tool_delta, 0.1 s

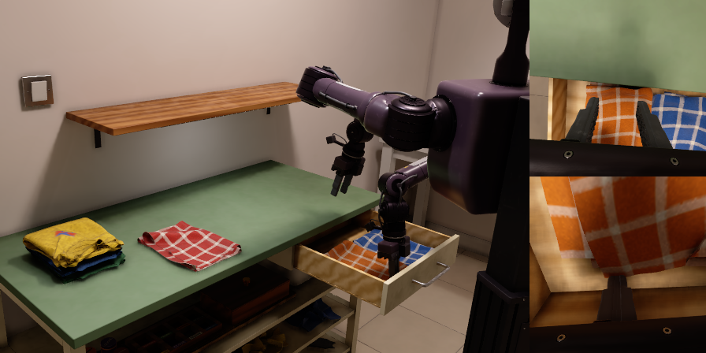R 418 796 1406, 8 99 -15, 68 5 73, 0. L 266 602 1614, -21 97 10, 67 7 73, 43. Base. Camera 1492, 1 33 94, 100 -4 0

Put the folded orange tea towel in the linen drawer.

R501499510500500500500 L501500499 B500500500
